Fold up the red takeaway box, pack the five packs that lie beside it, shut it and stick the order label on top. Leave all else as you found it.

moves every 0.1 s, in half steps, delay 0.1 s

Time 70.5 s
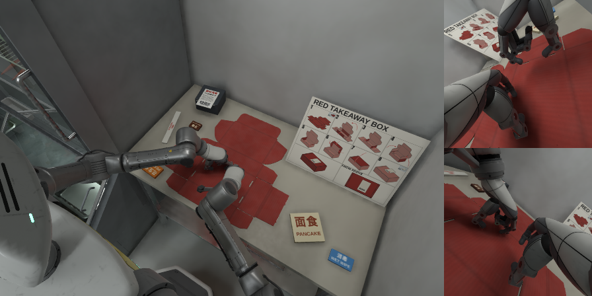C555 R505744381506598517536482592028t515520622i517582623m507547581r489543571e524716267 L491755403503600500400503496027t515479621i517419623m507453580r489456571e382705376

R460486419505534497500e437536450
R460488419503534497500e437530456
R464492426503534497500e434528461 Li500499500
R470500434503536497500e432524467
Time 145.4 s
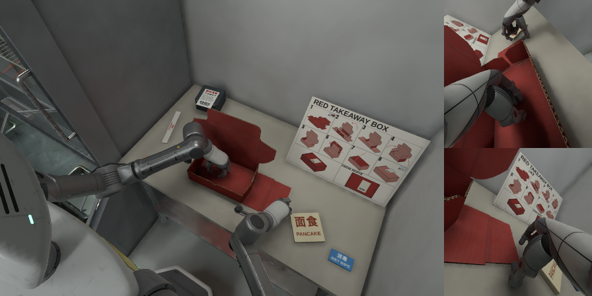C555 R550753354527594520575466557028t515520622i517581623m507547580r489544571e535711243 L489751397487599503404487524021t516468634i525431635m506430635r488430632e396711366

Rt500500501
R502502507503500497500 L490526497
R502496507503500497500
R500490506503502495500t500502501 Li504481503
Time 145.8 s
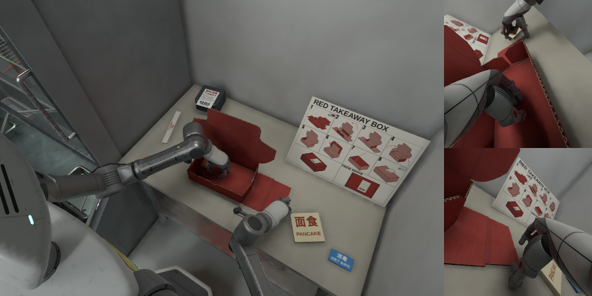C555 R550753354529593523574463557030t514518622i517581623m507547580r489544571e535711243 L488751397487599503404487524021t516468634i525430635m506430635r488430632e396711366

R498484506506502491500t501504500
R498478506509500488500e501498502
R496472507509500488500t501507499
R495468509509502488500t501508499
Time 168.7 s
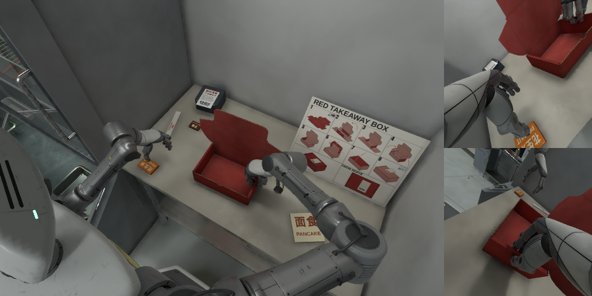C555 R528740377500600500413500549005t516535634i526556635m506557634r489557632e569653288 L425732408499600499432499426078t511496634i525402635m506402635r488402632e354722332

R515500483t502521493m500497499 L441518496501480498500
Rt502521493r500494497 L480506499
Rt502521493
R500498500t502521493 L500500500
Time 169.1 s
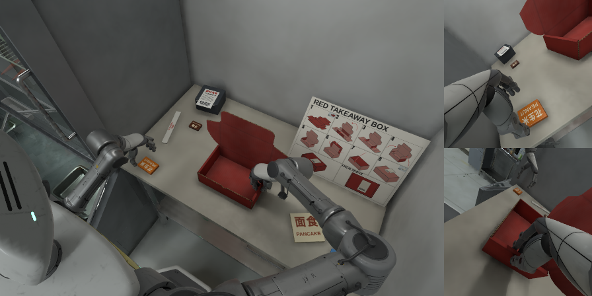C555 R531740374500600500415500552005t516535634i526556635m506557634r489556632e570652286 L415735408501600500442500419078t511496634i525402635m506402635r488402632e351723326

Rt502521493r500495498
Rt502521493
Rt502521493 L501498498
R501498498t502521493i496488495m500498499
Rt502521493 L501498498
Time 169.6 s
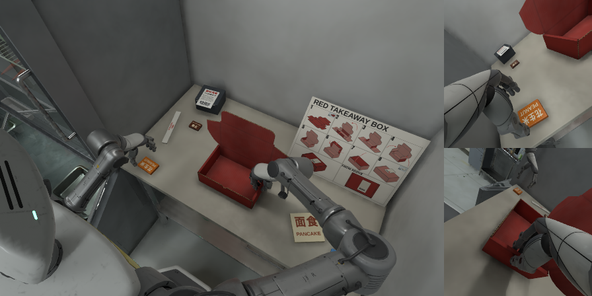C555 R531740374501600500415500552005t516535634i525556635m506557634r488556632e570652286 L415735408500600500442500419078t511496634i525402635m506402635r488402632e351723326

Rt502521493
Rt502521493
Rt502521493r501494497
Rt501511497i499494498m500499500r500497499
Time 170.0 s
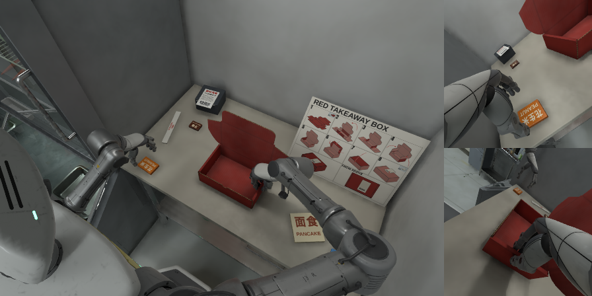C555 R531740374500600500415500552005t516535634i524556635m506557634r489556632e570652286 L415735408500600500442500419078t511496634i525402635m506402635r488402632e352723326

Rt500499500i500499500m500499500r499500500
Ri500501500m500501500r500501500
Rr500501500
Rt500500499i500501500m500502500r500501500
Ri500501500m500502500r500502500
Rt499496500i500505500m500505500r500505500
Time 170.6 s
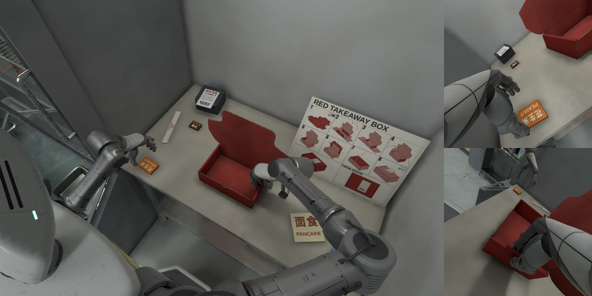C555 R531740374500600500415500552010t516533634i524558636m506559635r488558632e570652286 L415735408500600500442500419078t511496634i525402635m506402635r488402632e352723326

Rt499493500i500513499m500510500r500511499
Rt499491500i500515499m500513500r500516500
Rt499491500i500514500m500513501r500511499
Rt499491500i500511501m500512501r500511500
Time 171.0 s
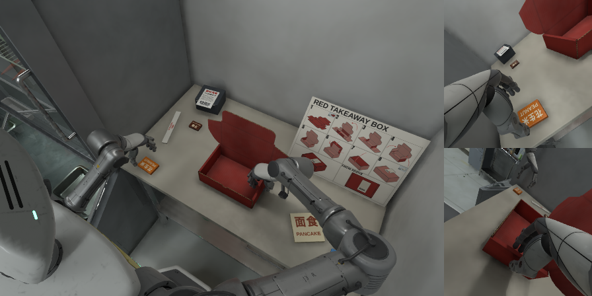C555 R531740374500600500415500552034t514524634i524574635m506573635r488574632e570652286 L415735408500600500442500419078t511496634i525402635m506402635r488402632e352723326

Rt498490500i501510500m500511500r500511500
Rt498490500i501511500m500511500r500513500
Rm500508500
hold
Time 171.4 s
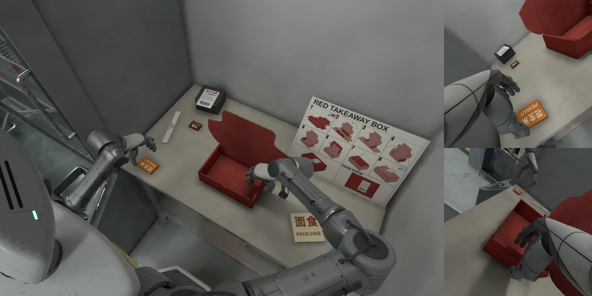C555 R531740374500600500415500552059t512512634i525587635m507587635r488588631e570652286 L415735408500600500442500419078t511496634i525402635m506402635r488402632e352723326

Rt500501500
hold
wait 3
R497488497e501490502
R497468495e506476500
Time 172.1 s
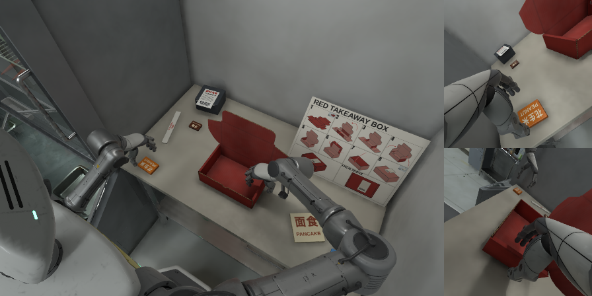C555 R531739374501600500415500552059t512513634i525588635m507589635r488589631e570651286 L415735408500600500442500419078t511496634i525402635m506402635r488402632e352723326

R494444492
R491426487
R491436487
R496468491
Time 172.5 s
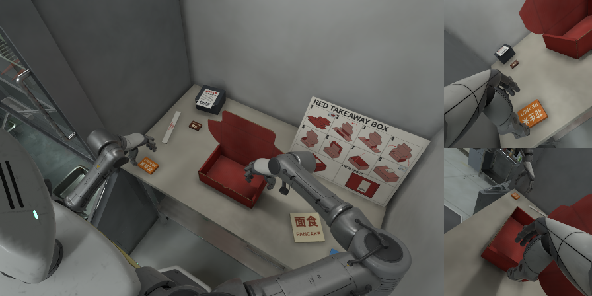C555 R530726372501600501415500552059t512513634i525588635m507589635r488589631e573643283 L415735408500600500442500419078t511496634i525402635m506402635r488402632e352723327

hold
hold
hold
hold
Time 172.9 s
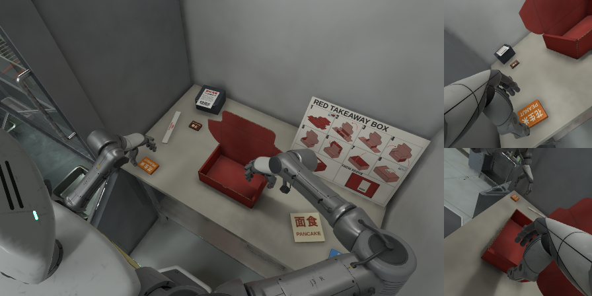C555 R530725372501600500415500552059t512513634i525588635m507589635r488589631e573643282 L415735408500600500442500419078t511496634i525402635m506402635r488402632e352723327

hold
R496498499e496534491
Re492566483
Re487582478
Re480588480
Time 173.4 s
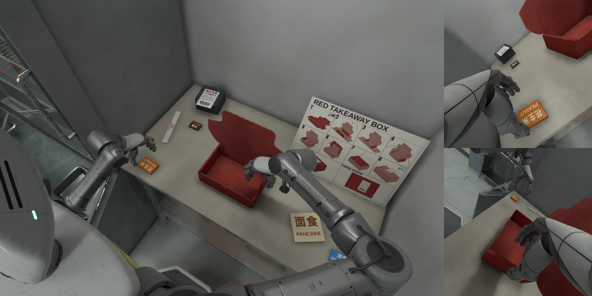C555 R530725372500600500415500552059t512513634i525588635m507589635r488589631e572654279 L415735408500600500442500419078t511496634i525402635m506402635r488402632e352723327

Re474590483
R498498499e466590489
Re460590493
Re452590500
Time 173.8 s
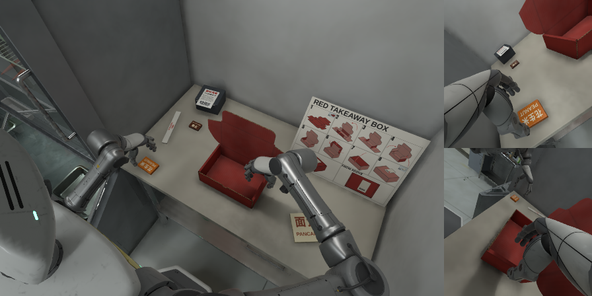C555 R530725372500600500415500552059t512513634i525588635m507589635r488589631e565673275 L415735408500600500442500419078t511496634i525402635m506402635r488402632e352723327

Re445588504
Re437584510
R498500499e438572516
Re461542514 L499500498
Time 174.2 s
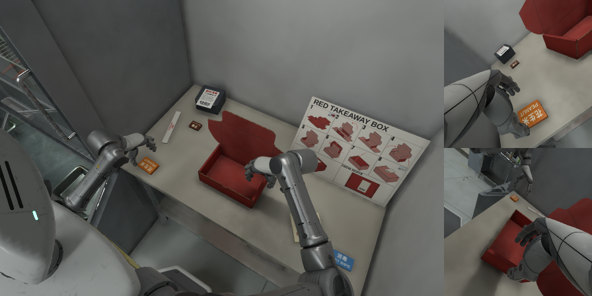C555 R530725372500600500415500552059t512513634i525588635m507589635r488589631e553691276 L415735408500600500442500419078t511496634i525402635m506402635r488402632e352723327

hold
hold
R498496499500500500500
hold
